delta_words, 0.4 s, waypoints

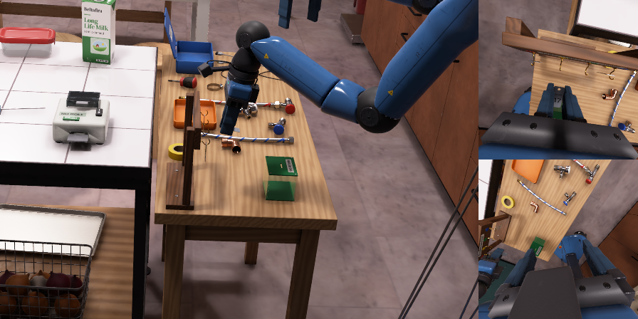R 203 636 1906, 0 100 0, 73 0 68, 94. L 42 823 1653, -18 98 -1, -6 0 100, 20. Camera 1006, 4 48 88, 100 -9 0

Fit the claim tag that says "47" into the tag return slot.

R right 0 L right 45 down 16 away 10 tipnear 1 tipleft 26 close 6
